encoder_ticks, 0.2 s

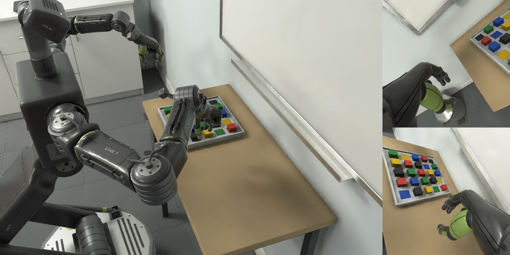R joints 99 67 -89 122 83 -61 25, 442 -201 913, 0 0 -100, 83 56 0, 35, tips 15 22 124, 24 72 126, 7 72 126, -10 40 66, -21 39 60. L joints 98 82 -87 121 75 -67 37, 441 339 913, 0 0 -100, -100 9 0, 37, tips 15 -21 124, 23 -73 125, 6 -73 125, -10 -41 66, -21 -39 59. Torso joints 298. Base. Camera 45 -1077 1669, 30 74 -61, 92 -40 -3
3171,2805,1032,3436,2990,1352,2328,35,15,22,124,24,72,126,7,72,126,-10,40,66,-21,39,60,3158,2986,1054,3427,2900,1281,2466,37,15,-21,124,23,-73,125,6,-73,125,-10,-41,66,-21,-39,59,298,0,0,2048

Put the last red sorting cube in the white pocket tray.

done
